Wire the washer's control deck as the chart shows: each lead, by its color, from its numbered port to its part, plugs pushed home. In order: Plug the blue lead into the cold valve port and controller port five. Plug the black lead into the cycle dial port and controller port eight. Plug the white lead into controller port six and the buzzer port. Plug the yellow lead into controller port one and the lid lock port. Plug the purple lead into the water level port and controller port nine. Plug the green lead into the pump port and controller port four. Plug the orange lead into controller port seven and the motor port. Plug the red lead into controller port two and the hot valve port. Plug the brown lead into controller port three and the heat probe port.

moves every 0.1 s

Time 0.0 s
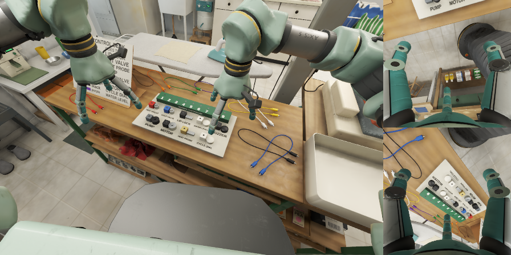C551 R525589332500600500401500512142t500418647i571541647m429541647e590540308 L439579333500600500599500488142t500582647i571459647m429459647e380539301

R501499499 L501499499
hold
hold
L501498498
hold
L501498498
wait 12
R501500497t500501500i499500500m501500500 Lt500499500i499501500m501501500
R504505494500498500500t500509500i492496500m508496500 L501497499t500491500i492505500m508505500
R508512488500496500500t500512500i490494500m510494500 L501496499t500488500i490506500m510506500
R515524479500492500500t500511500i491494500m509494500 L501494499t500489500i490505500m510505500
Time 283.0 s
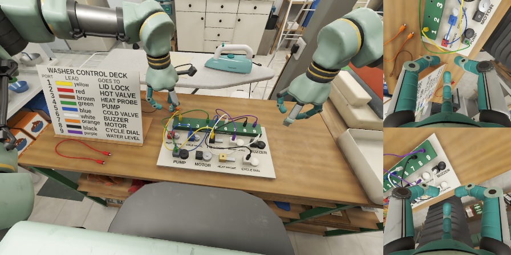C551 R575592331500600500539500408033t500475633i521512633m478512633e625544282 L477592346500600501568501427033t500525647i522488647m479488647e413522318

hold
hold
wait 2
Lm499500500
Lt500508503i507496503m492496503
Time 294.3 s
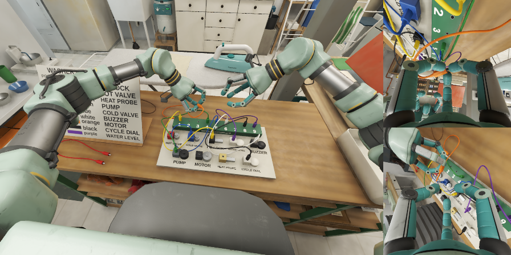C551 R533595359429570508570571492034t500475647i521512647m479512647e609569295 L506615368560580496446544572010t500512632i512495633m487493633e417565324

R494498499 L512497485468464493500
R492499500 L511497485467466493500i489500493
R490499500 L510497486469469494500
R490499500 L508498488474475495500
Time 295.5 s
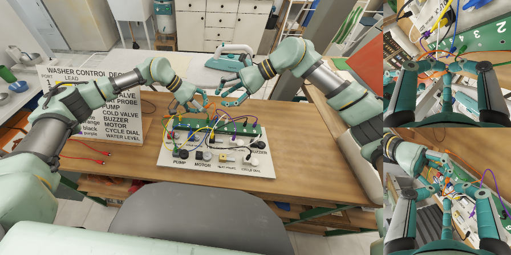C551 R527595360429570508570571492034t500475647i521512647m479512647e606570297 L511614362570570492430571509010t500512632i511494633m487493633e415573322

hold
Lt500500499
hold
hold
R493497498501502498500
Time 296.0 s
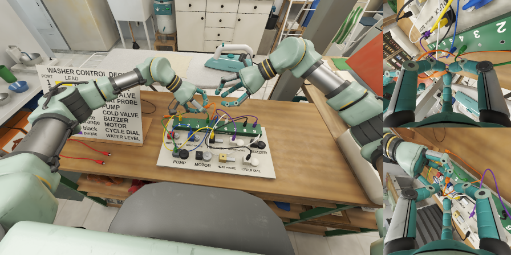C551 R527595360429570508570571492034t500475647i521512647m479512647e606570297 L511614362570570492430571509010t500512632i511495633m487493633e415573322

R485495497503503497500
R473496497504504495500
R467499497505505494500
R469507499504505494500
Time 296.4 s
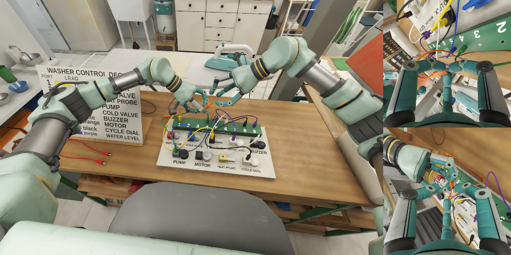C551 R520595360433573513573568491034t500475647i522512647m479512647e604569299 L511614362570571492430571509010t500512631i511495633m487493633e415573322

R477515499503504496500 Lt500500501i490501494
R491520500e491516502
R501523499t500503500i498499500m502499500
R506521499t500505499i494496498m506497498
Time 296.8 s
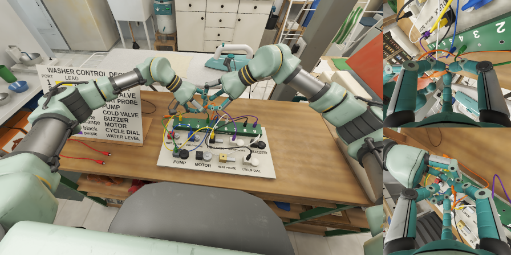C551 R515601360436575517575566490033t500475647i521512647m479512647e601572300 L511614362570570492430571509010t500513632i512495633m487493633e415573322

R504518499t500503500i497498500m503498500
R499513500t500505500i496498500m504498500
R495510500i497498501m503498501
R494506501t500505500i496498500m504498500
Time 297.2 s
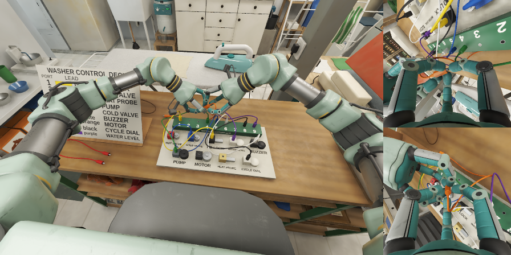C551 R516606360436575517575566490021t500481646i516509647m484509647e601576299 L511614362570571492430571509010t500513632i512495633m487493633e415573322

Rt500505500i495497500m504498500
Rt500505500i495497500m505497500
Rt500505500i495497500
Rt500505500i497498500m505497500
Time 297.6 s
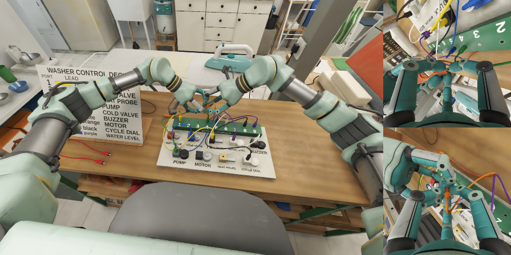C551 R515607361436575518575566490012t500487647i512507647m488507647e600576300 L511614362570570492430571509010t500513632i512495633m487493633e415573322

Rt500506498i492495496m508495496
Rt500516491i478488486m521487486
Rt500525484i468482475m531481475
Rt500526483i466481472m533480472
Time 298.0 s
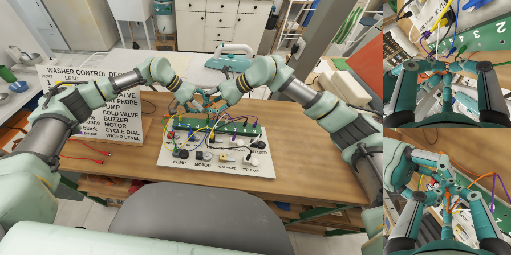C551 R515607361436575518575566490008t500489646i511506647m490507647e600576300 L511614362570570492430571509010t500513632i512495633m487493633e415573322

hold
hold
Rt500522485i470483476m529483476
Rt500508494i485492489m514491489
Rt500492499i504503498m496502498
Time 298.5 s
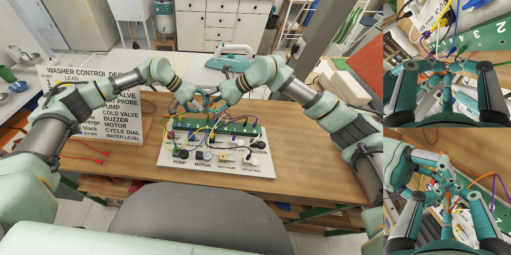C551 R515608361436575518575566490008t500489646i511506647m490506647e600576300 L511614362570570492430571509010t500513632i512495633m487493633e415573322

Rt500486501i511507500m489506500
Rt500486502i512508501m488507501
Rt500492501
Rt500498500i503502500m496502500
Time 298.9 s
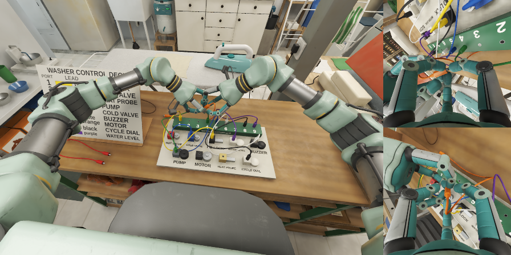C551 R515607361436575518575566490034t500474647i522513647m478512647e600576300 L511614362570570492430571509010t500513632i512495633m487493633e415573322

Rm500501500 Lm511502493
Rm501500500 Lt500499499
hold
hold
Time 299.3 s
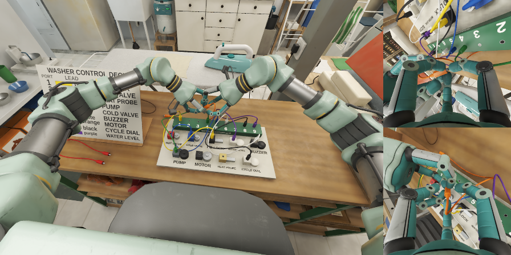C551 R515607361436575518575566490035t500475647i522513647m478513646e600576300 L511614362570570492430571509010t500512632i512495633m487493633e415573322

hold
R500498498
R501497498 Lt500501501i492500496m508502496
R504493497
R510486496
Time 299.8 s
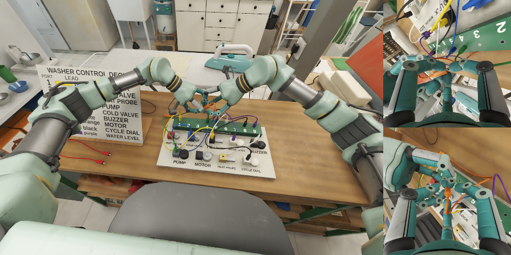C551 R515607360436575518575566490035t500475647i522513647m478513646e600576300 L511614362570570492430571509011t500513632i512495633m487493633e415573322

R518477494 Lm509502495
R525469492 Lt500497497i494502496m506503496
R526468491
R522472492 Lt500498498
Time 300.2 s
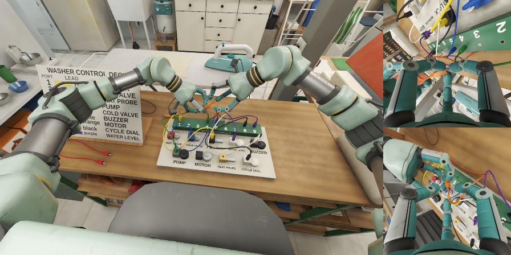C551 R522599359436575518575566490035t500475647i522513647m478513647e606571297 L511614362570570492430571509010t500512631i512495633m487494633e415573322

R514482494 Lt500499500m507502496
R506490497
hold
hold
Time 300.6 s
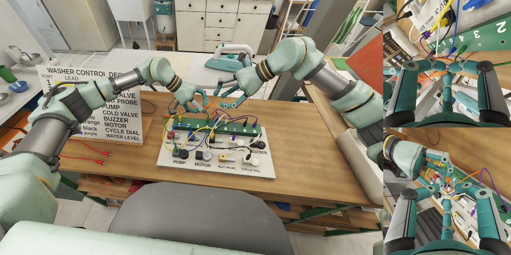C551 R526594358436575518575566490035t500475647i522513647m478513647e608569296 L511614362570570492430571509010t500512632i512495633m487494633e415573322

Li493501496
hold
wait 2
R493498500
R486497502499500499500
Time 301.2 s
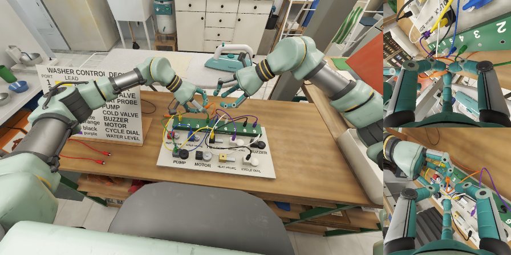C551 R526594358436575518575566490035t500475647i522513647m478513647e608569296 L511614362570570492430571509010t500512632i512495633m487493633e415573322

R476499504499499499500
R470503505
R473511505500499499500 Lm507502496
R481517503t500503500i497498500m503498500
